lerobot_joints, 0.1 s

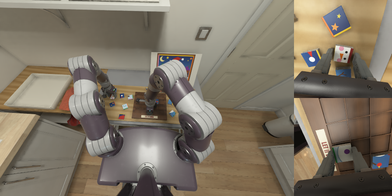R joints -36 25 35 106 -1 14 127, 324 -2 49, 0 0 -100, 100 -1 0, 44. L joints 20 42 24 88 -1 27 -28, 454 335 37, 0 1 -100, 16 99 1, 53. Torso joints 711. Base. Camera 10 5 771, 51 3 -86, 5 -100 0
{"right_j1.pos": -35.6, "right_j2.pos": 25.2, "right_j3.pos": 34.9, "right_j4.pos": 106.0, "right_j5.pos": -1.2, "right_j6.pos": 13.7, "right_j7.pos": 127.5, "right_grip.pos": 47, "left_j1.pos": 20.0, "left_j2.pos": 41.6, "left_j3.pos": 23.9, "left_j4.pos": 87.6, "left_j5.pos": -1.1, "left_j6.pos": 26.5, "left_j7.pos": -28.0, "left_grip.pos": 56, "t1.pos": 711.2, "forward.pos": 0.0, "left.pos": 0.0, "turn_left.pos": 0.0}

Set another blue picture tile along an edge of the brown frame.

{"right_j1.pos": -35.7, "right_j2.pos": 26.1, "right_j3.pos": 35.5, "right_j4.pos": 105.6, "right_j5.pos": -1.4, "right_j6.pos": 12.6, "right_j7.pos": 127.8, "right_grip.pos": 38, "left_j1.pos": 20.0, "left_j2.pos": 42.3, "left_j3.pos": 24.2, "left_j4.pos": 87.2, "left_j5.pos": -1.1, "left_j6.pos": 25.8, "left_j7.pos": -28.0, "left_grip.pos": 56, "t1.pos": 711.3, "forward.pos": -0.2, "left.pos": 0.1, "turn_left.pos": 0.0}
